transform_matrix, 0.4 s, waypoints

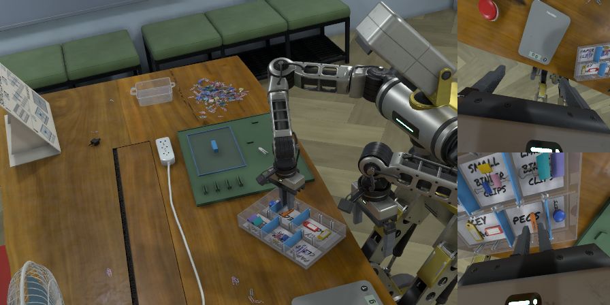R 403 -159 45, 0 0 -100, 36 -93 0, 17. L 397 282 280, 0 0 -100, 0 -100 0, 110. Base. Camera 979 1120 1238, -25 -78 -57, -92 37 -10
right matrix: 0.931 0.365 0.002 0.403 0.365 -0.931 -0.002 -0.159 0.001 0.002 -1.000 0.045; gripper: 0.017
left matrix: 1.000 0.000 0.000 0.397 0.000 -1.000 0.000 0.282 0.000 0.000 -1.000 0.280; gripper: 0.110
base: 0.000 0.000 0.000

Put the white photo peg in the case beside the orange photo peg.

right matrix: 0.835 0.551 0.005 0.393 0.551 -0.835 -0.001 -0.210 0.004 0.003 -1.000 0.072; gripper: 0.020
left matrix: 1.000 0.000 0.001 0.398 0.000 -1.000 0.000 0.281 0.001 0.000 -1.000 0.280
